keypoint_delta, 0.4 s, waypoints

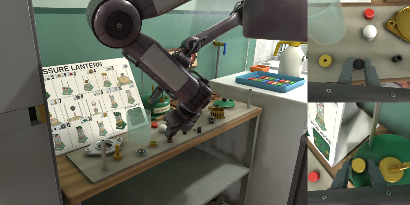R -8 347 1029, -58 81 -2, -3 0 100, 34. L 60 388 785, -32 81 49, 84 0 54, 20. Base. Camera 433, 0 33 94, 100 0 0

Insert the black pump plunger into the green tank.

R496499517509499488495499448 L499501500497500498504500503 B500500500
